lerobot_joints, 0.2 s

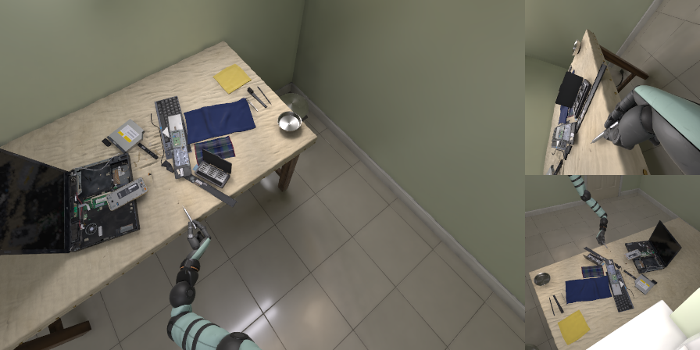R joints -47 22 33 72 -16 153, 504 104 774, 99 -9 -7, -11 -81 -57, 0, tips 16 39 124, 21 53 125, 5 53 125, -12 43 55, -28 40 51. Torso joints 395. Base. Camera 246 -34 1576, 30 -22 -93, -59 -81 0
{"j1.pos": -46.9, "j2.pos": 22.0, "j3.pos": 33.4, "j4.pos": 72.0, "j5.pos": -16.3, "j6.pos": 152.7, "grip.pos": 0, "thumb_x.pos": 15.6, "thumb_y.pos": 38.9, "thumb_z.pos": 124.2, "index_x.pos": 20.9, "index_y.pos": 53.0, "index_z.pos": 125.5, "middle_x.pos": 5.0, "middle_y.pos": 53.4, "middle_z.pos": 125.2, "ring_x.pos": -11.8, "ring_y.pos": 43.2, "ring_z.pos": 55.2, "little_x.pos": -27.8, "little_y.pos": 40.2, "little_z.pos": 50.6, "t1.pos": 395.4, "forward.pos": 0.0, "left.pos": 0.0, "turn_left.pos": 0.0}

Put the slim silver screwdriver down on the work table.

{"j1.pos": -46.7, "j2.pos": 22.9, "j3.pos": 30.7, "j4.pos": 71.4, "j5.pos": -15.6, "j6.pos": 154.5, "grip.pos": 0, "thumb_x.pos": 16.7, "thumb_y.pos": 50.1, "thumb_z.pos": 120.3, "index_x.pos": 20.9, "index_y.pos": 44.8, "index_z.pos": 122.3, "middle_x.pos": 5.0, "middle_y.pos": 47.4, "middle_z.pos": 122.3, "ring_x.pos": -11.8, "ring_y.pos": 43.2, "ring_z.pos": 55.1, "little_x.pos": -27.6, "little_y.pos": 40.3, "little_z.pos": 50.5, "t1.pos": 395.4, "forward.pos": 0.0, "left.pos": 0.0, "turn_left.pos": 0.0}
